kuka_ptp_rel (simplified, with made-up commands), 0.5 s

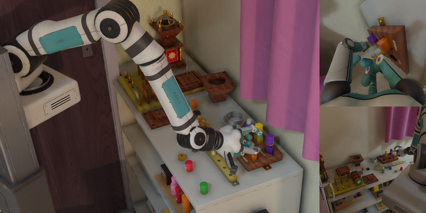R joints 65 62 96 -61 -47 -74, 486 -542 82, 83 -27 -49, 26 96 -9, 33, tips 0 -28 146, -22 7 87, -9 -14 111, -16 23 146, -39 -13 146. Torso joints 766. Base. Camera -594 -1286 1115, 57 61 -55, 69 -72 -8

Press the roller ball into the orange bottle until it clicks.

PTP_REL {A1 -3.22, A2 -4.07, A3 7.04, A4 11.20, A5 0.85, A6 -15.12}
GRIP(35.7)
